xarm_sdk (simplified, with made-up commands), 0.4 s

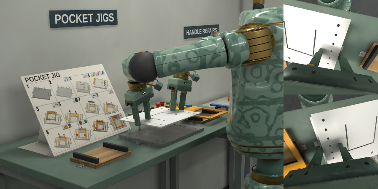R 378 -167 87, 7 19 -98, 35 92 20, 51. L 457 41 87, -7 -18 -98, 34 92 -19, 51. Base. Camera -39 1518 479, 31 -93 -19, -95 -32 -2
right.set_servo_cartesian([377.6, -167.4, 87.4, 168.3, 0.1, 159.3])
right.set_gripper_position(391)
left.set_servo_cartesian([457.2, 41.5, 87.1, -168.8, 0.1, 159.5])
left.set_gripper_position(392)
base.move(0.0, 0.0, 0.0)

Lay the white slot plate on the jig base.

right.set_servo_cartesian([373.9, -174.2, 86.9, 168.1, 0.1, 159.3])
right.set_gripper_position(384)
left.set_servo_cartesian([452.1, 30.1, 86.5, -168.0, 0.0, 159.4])
left.set_gripper_position(385)
